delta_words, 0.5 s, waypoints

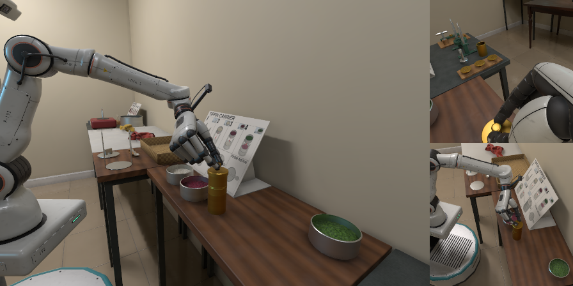R 9 206 585, 64 75 -18, -30 3 -95, 3, tips 21 48 176, 23 81 178, 10 64 89, -14 60 80, -31 60 72. Camera 1145, 1 24 97, 100 -3 0

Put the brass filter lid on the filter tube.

R left 1 down 2 near 1 tipaway 0 close 3t502510497i501492497m500499501r500500500l501500500
